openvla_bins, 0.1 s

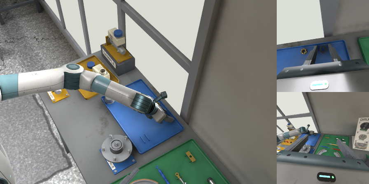R 38 279 783, 46 -31 83, 70 70 -13, 128. L 142 115 1350, 50 27 82, 53 65 -54, 49. Camera 1130, 1 -64 -77

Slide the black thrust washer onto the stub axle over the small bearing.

128 128 128 128 128 128 255 128 128 128 128 128 128 97
